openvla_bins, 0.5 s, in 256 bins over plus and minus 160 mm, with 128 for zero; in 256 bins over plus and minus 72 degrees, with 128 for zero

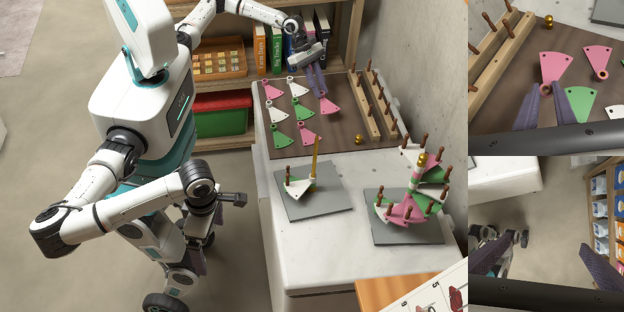R -57 212 1136, 6 65 76, -26 74 -62, 128. L 315 -230 1716, 42 87 26, -79 49 -36, 23. Base. Camera 1248, -6 -65 -76

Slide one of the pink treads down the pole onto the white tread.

128 128 128 128 128 128 255 109 143 37 129 136 137 29 128 128 128
